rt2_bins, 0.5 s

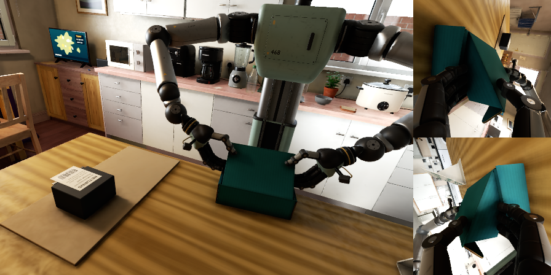R 473 -117 948, 7 88 -47, -11 -46 -88, 54, tips 0 -37 144, 23 36 146, 0 35 146, -23 35 146. L 441 99 944, 31 -84 -44, 21 -40 90, 54, tips 0 36 145, 23 -35 147, 0 -35 147, -23 -35 146. Base. Camera 1094 13 1313, -86 -29 -43, -36 93 9

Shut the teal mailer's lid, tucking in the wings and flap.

0 127 122 132 66 155 128 129 128 128 128 128 128 128 128 128 128 128 128 129 135 126 123 136 122 104 131 128 129 128 128 128 128 128 128 128 128 125 127 128 128 128
